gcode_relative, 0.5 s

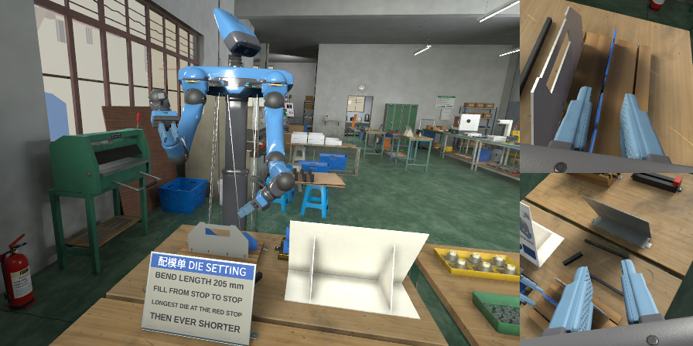R 644 -201 1357, 67 39 -64, 50 -86 0, 32. L 593 72 1050, -10 -76 -65, -99 13 0, 32. Base. Camera 1745 104 1484, -97 3 -22, 2 100 4

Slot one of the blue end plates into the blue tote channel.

T2 G91 G1 X-0.4 Y-9.0 Z2.0 A0.0 B0.0 C-2.9 S31.6
